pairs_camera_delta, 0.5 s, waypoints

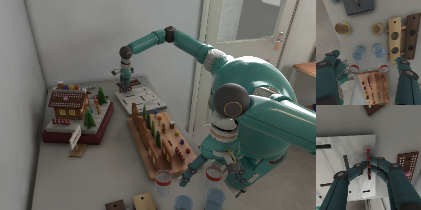R -197 -103 1387, -9 79 61, -44 -58 69, 1, tips 0 -9 145, 12 9 146, -12 9 146. L 140 193 583, -4 86 51, -99 2 -10, 126, tips 0 75 145, 12 -74 147, -12 -74 147. Base. Camera 652, 3 -86 -51

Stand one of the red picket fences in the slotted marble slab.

R: position x=+0 y=+0 z=+0 grip=+6 thumb thumb_x=+0 thumb_y=-4 thumb_z=+0 index index_x=+0 index_y=+3 index_z=+0 middle middle_x=+0 middle_y=+3 middle_z=+0 | L: position x=+0 y=+0 z=+0 | base forward=+0 left=+0 turn_left=+0.0
